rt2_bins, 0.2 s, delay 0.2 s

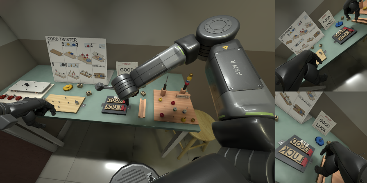R 426 -105 95, 0 -1 -100, 90 -43 0, 26, tips 15 18 124, 15 74 125, 7 44 74, -10 40 66, -21 39 60. L 397 241 145, 0 0 -100, -88 48 0, 24, tips 16 -20 124, 16 -73 125, 6 -43 74, -10 -40 66, -21 -39 59. Base. Head -20 45. Camera 83 -26 526, 64 -25 -73, -35 -94 1

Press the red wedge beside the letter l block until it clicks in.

0 128 131 116 128 128 128 192 128 128 128 128 130 128 129 128 128 128 128 128 128 128 128 128 128 128 128 128 128 192 128 128 128 128 128 128 128 128 128 128 128 128 128 128 128 128 128 128 128 128
